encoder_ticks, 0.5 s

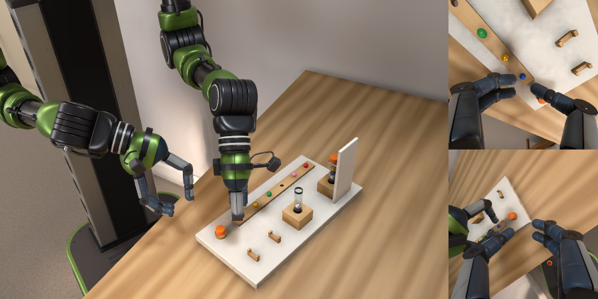R joints -17 -11 114 47 -52 104, 500 -12 104, 50 25 -83, -21 -89 -40, 28, tips 0 -23 145, 12 23 147, -12 22 147. L joints -11 4 99 16 -64 156, 542 98 43, 3 -2 -100, 83 -55 3, 20, tips 0 19 129, 12 -18 131, -12 -18 130. Torso joints 654. Camera 1083 -224 709, -68 38 -62, 53 84 -7
1851,1918,3351,2585,1460,3231,28,0,-23,145,12,23,147,-12,22,147,1918,2088,3180,2232,1319,3823,20,0,19,129,12,-18,131,-12,-18,130,654

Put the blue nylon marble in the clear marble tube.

1852,1918,3351,2585,1461,3230,29,0,-23,145,12,23,147,-12,22,147,1919,2084,3148,2239,1354,3809,20,0,19,129,12,-19,131,-12,-17,130,654
